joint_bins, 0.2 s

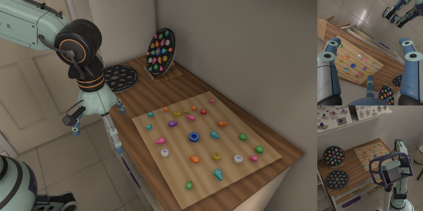R joints 37 2 104 6 66 -128, 330 -236 288, 0 0 -100, 1 100 0, 142, tips 0 -81 147, 70 40 147, -70 40 147. Torso joints 258. Base. Camera 241 -664 721, 39 64 -66, 83 -56 -5

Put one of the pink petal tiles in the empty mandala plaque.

118 142 135 128 105 150 222 128 135 128 122 125 128 134 125 128 128 128 128 128
